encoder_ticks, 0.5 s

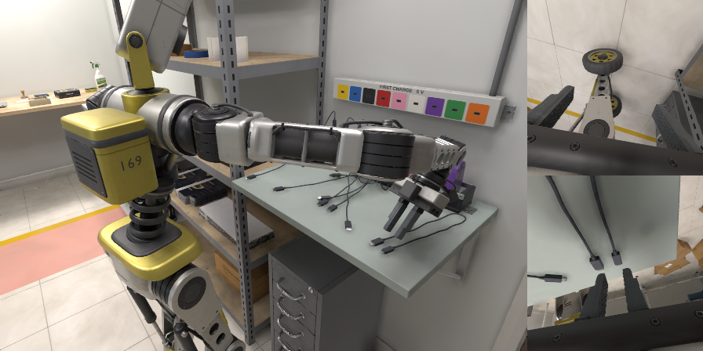R joints 91 75 -108 71 -72 107 20, 313 -501 971, -51 25 -82, -43 -90 0, 23. L joints 23 40 -109 45 -42 28 -134, 145 336 523, -23 -31 -92, 96 -24 -16, 110. Torso joints 469. Base. Camera -333 -665 1408, 68 59 -43, 64 -77 -3
3088,2905,819,2852,1226,3264,2276,23,2309,2502,813,2561,1572,2361,523,110,469,0,0,2048

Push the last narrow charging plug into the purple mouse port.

3071,2918,814,2866,1227,3247,2272,23,2309,2502,813,2560,1572,2361,523,110,469,0,0,2048
